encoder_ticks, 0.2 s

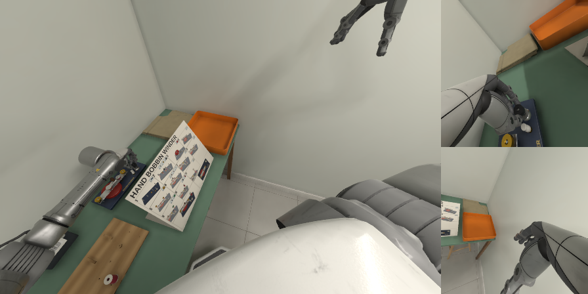R joints -28 91 75 112 101 -98 20, 384 -582 616, 0 0 -100, 100 0 0, 104, tips 9 -10 133, 25 112 135, 7 113 135, -11 113 131. L joints 39 32 -45 79 38 -53 18, 742 193 68, 0 2 -100, -90 43 1, 12, tips 16 -35 133, 25 -68 135, 6 -57 131, -11 -45 62. Torso joints 840. Base. Camera 124 -34 736, 59 -29 -76, -45 -90 0
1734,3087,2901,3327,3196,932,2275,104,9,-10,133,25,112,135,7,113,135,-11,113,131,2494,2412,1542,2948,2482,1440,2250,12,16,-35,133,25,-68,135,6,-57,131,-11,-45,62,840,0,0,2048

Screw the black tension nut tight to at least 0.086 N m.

1734,3085,2903,3327,3196,930,2273,104,9,-10,133,25,112,135,7,113,135,-11,113,131,2562,2453,1495,2889,2793,1481,1882,0,16,-57,125,23,-51,130,7,-57,132,-11,-46,60,840,0,0,2048
